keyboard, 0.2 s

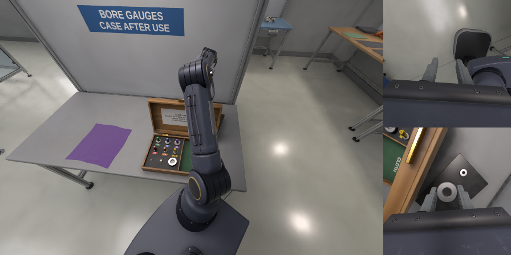R 22 512 657, -26 96 -13, -44 0 90, 40. L -438 436 -188, 0 100 0, 63 0 77, 36. Base. Head -51 51. Camera 789, 0 78 62, 100 0 0

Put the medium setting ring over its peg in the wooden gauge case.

R> a21 r36 s17 e1 x10
